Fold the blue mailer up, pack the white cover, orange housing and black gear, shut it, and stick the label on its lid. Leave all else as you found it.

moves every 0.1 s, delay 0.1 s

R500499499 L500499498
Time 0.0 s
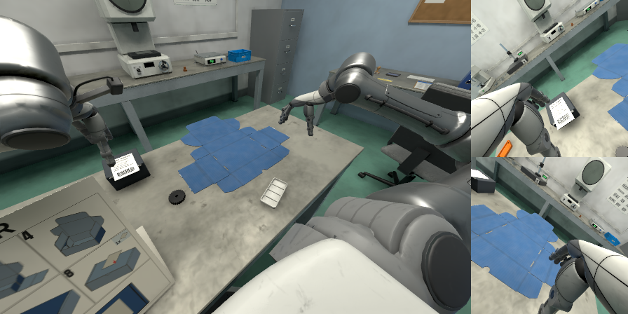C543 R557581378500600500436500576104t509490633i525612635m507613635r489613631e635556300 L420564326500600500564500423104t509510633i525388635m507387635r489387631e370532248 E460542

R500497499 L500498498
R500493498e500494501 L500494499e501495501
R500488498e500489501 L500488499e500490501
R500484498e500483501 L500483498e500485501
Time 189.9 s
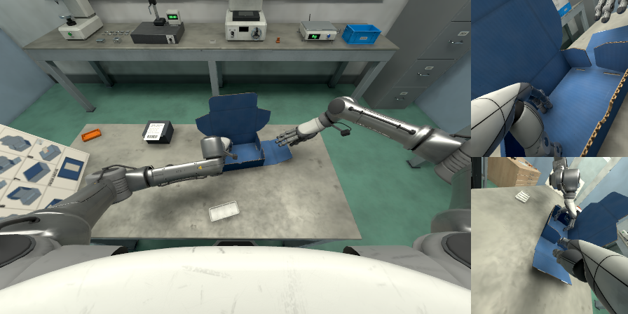C556 R579650365507600502400507501040t530604602i529655605m504666610r481657605e635576291 L489666361500600500478500402066t512490633i526407635m507409634r489456570e403615297 E500556

R550518508500502500500
R543523507
R529536504
R514537502
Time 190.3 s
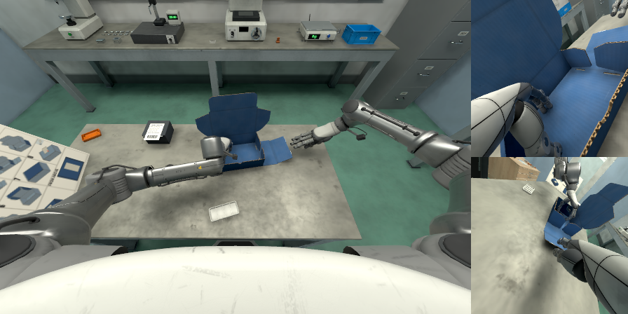C556 R601661368506600502400506503039t531605601i529655605m504666610r481656606e635579289 L489666361500600500478501402066t512490633i526407635m507409634r489456570e402615297 E500556

R504520501
R500505501500500499500
hold
hold
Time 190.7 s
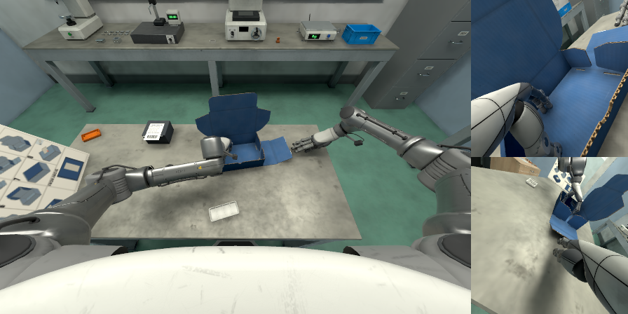C556 R604668368506600501400506503039t531605601i529655605m504666610r481656606e632584290 L489666361500600500478501402066t512491633i526407635m507410634r489456570e403615297 E500556

R490508497499501505500e496505502
R481515494498502510500
R476514494498501510500
R475508497498498509500
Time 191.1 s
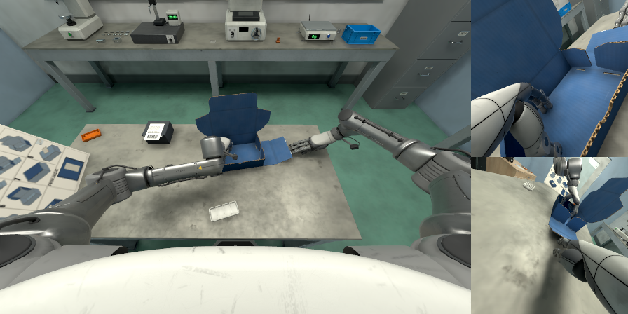C556 R598673366497600500400497505039t531605601i529655605m504666610r481656606e631587291 L489666361500600500478501402066t512491633i526407635m507409634r489456570e403615297 E500556

R482503500498497511500
R488499502498497514500
R489496503498496516500
R485494503499495514500
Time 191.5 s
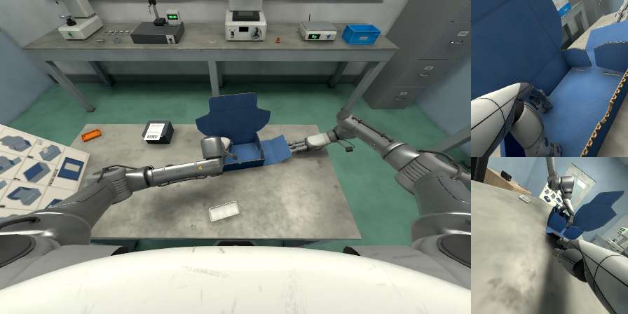C556 R591673366479598497402479501039t531605601i529655605m504665610r481656606e626592293 L489666361500600500478501402066t512491633i526407635m507409634r489456570e403615297 E500556

R478487504501494505500
R473481504502493494500
R473481504503492488500e507484505
R475485504504492487500m501502497e504483508
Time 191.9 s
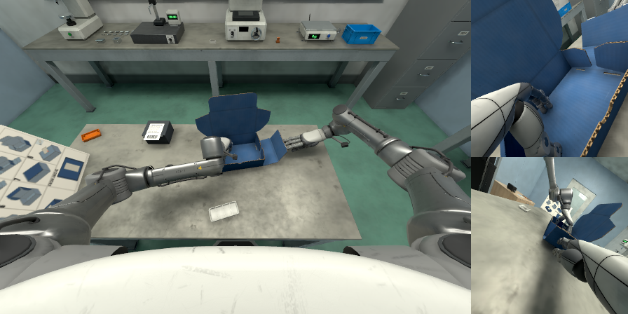C556 R581667368477597496403477491038t531605601i529655605m504664612r481656606e622592296 L489666361500600501478501402066t512491633i526407635m507410634r489456570e402615297 E500556

R475488502503495486500m501503497
R475491498502498487500m501503497
R482495497501500491500
R491496499500500497500
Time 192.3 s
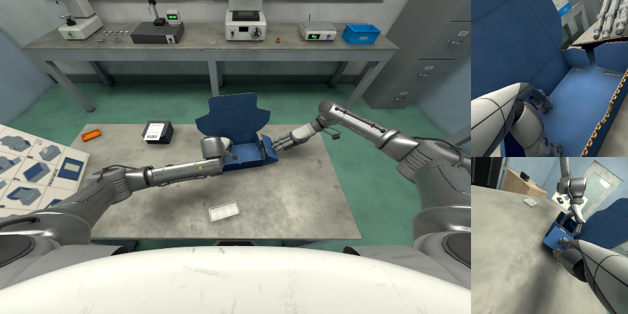C556 R573662368495600499401495484039t531605601i529655605m505666610r481656606e625586299 L489666361500600500478501402066t512491633i526407635m507409634r489456570e403615297 E500556

R500483501500500503500m500502498
R504467502499500508500
R498462504498501512500m499502497
R489465506497502514500m499501498
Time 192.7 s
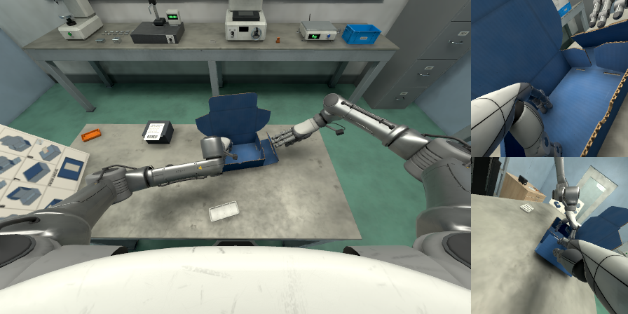C556 R572653368488599498402488485040t531605601i529655605m505668608r481656606e627583298 L489666361500600500478501402066t512491633i526407635m507409634r489456570e403615297 E500556

R483469507496502515500m500500499e496498506
R482472506497502515500e496498506
R489483504498501509500m500501498e496501503
hold
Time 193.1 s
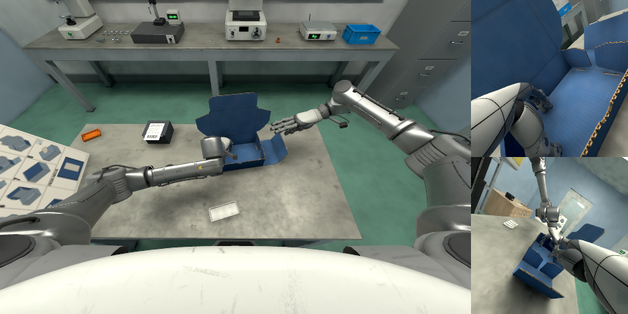C556 R566640371468595495406468488039t531605601i529655605m505665611r481656606e627582299 L489666361500600500478501402066t512491633i526407635m507409634r489456570e403615297 E500556

R498501500499500501500m500501498
Rm500503497
Rt500499501m500502498
Rt497490510i499495506m500497502r500498501
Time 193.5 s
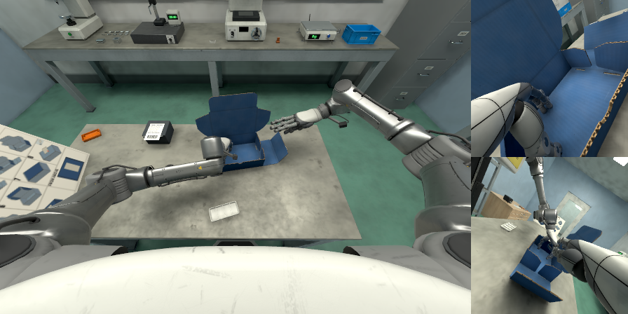C556 R565639371466594494407466489038t531605601i529655605m505664613r481656606e626582299 L489666361500600500478501402066t512491633i526407635m507409634r489456570e403615297 E500556

Rt491460529i498482517m501488510r501473519
Rt484423536i498473523m502467520r505420519
Rt482402523i498465523m502462518r508395481
Rt487425507i498475514m501467512r507419450
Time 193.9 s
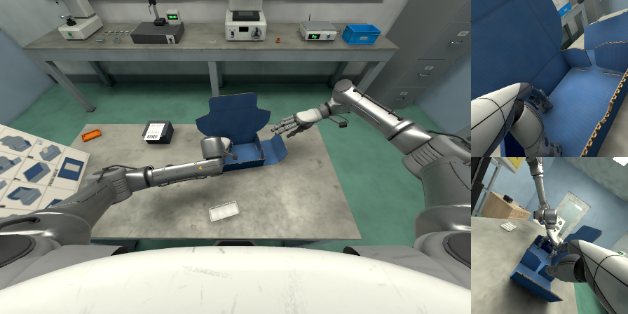C556 R565640371466594494407466489068t519553634i527634624m506642628r484600629e626582299 L489666361500600500478501402066t512491633i526407635m507409634r489456570e403615297 E500556

Ri499484507m500482504r504467449
Rt497481496m500489501
Rr500500492
Rt500499499i500496501m500495500r500500497
